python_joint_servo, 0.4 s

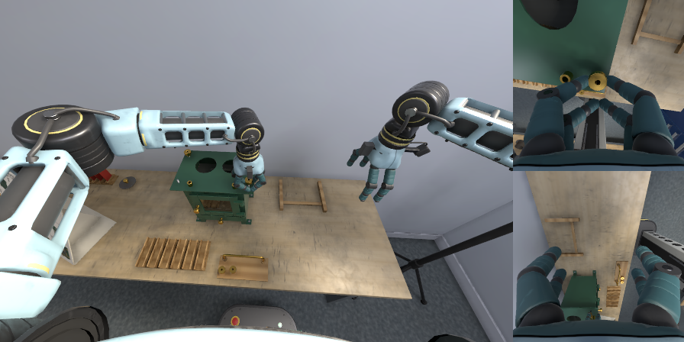R joints 99 63 -96 108 -84 90 44, 456 -270 382, -1 2 -100, -100 -1 1, 101, tips 19 -59 131, 19 59 131, -19 59 131, -19 -59 131. L joints 94 22 -103 92 -87 78 -11, 473 47 305, 0 0 -100, 18 -98 0, 19, tips 19 16 131, 19 -19 131, -19 -6 127, -19 8 128. Torso joints 846. Base. Camera 132 3 782, 64 4 -77, 6 -100 0
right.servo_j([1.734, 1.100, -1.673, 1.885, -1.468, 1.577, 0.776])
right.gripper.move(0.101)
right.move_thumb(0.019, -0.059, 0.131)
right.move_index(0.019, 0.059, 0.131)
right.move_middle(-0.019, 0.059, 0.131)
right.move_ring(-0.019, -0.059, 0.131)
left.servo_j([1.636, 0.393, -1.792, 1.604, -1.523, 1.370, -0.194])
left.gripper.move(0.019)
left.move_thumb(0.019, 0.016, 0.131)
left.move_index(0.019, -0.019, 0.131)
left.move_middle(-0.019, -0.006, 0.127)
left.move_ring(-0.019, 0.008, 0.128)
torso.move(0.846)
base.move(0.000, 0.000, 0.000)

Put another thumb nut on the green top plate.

right.servo_j([1.734, 1.100, -1.674, 1.884, -1.468, 1.576, 0.775])
right.gripper.move(0.102)
left.servo_j([1.623, 0.389, -1.800, 1.598, -1.534, 1.357, -0.194])
left.gripper.move(0.004)
left.move_thumb(0.019, 0.012, 0.130)
left.move_index(0.019, -0.011, 0.128)
left.move_middle(-0.019, -0.009, 0.129)
left.move_ring(-0.019, 0.012, 0.129)
